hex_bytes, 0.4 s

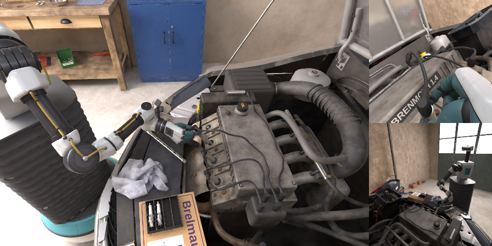R 53 653 598, 92 28 26, 32 -20 -93, 7, tips 13 31 124, 17 60 125, 7 45 63, -10 43 56, -22 42 51. Camera 1454, 0 71 70, 100 0 0

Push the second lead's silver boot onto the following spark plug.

7FD7FB80280580C810FFF80C7F67FE800800800800800800800800800800800800
